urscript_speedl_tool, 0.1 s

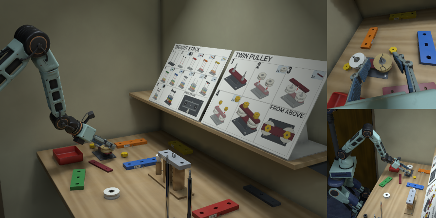R -265 558 1539, 53 60 60, 75 0 -66, 74. Camera 628, 0 25 97, 100 0 0

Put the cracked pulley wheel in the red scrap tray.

speedl(in_tool([-0.004, 0.002, 0.000, -0.02, -0.02, -0.02]), a=5)
rq_move(119)
